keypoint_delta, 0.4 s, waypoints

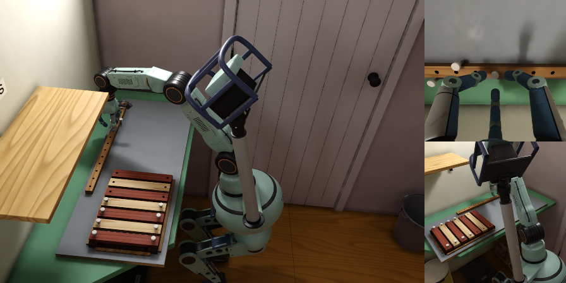R -384 1186 1459, 0 100 0, -56 0 -83, 36, tips 0 -26 146, 23 14 146, -23 13 146. Base. Camera 1262, 4 65 76, 100 -6 0

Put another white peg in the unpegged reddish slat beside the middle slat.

R501515500496500494506500506t500504500i496498500m504498500 B500500500
